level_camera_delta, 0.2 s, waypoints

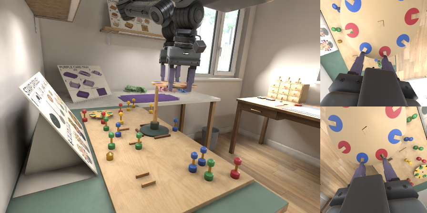R 47 74 730, 2 99 -14, -99 1 -11, 52. L 69 75 554, -1 99 13, 99 0 13, 52. Base. Camera 335, 2 25 97, 100 -6 0

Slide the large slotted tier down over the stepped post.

R500500499500499500490 L499500501500501500490 B500445500
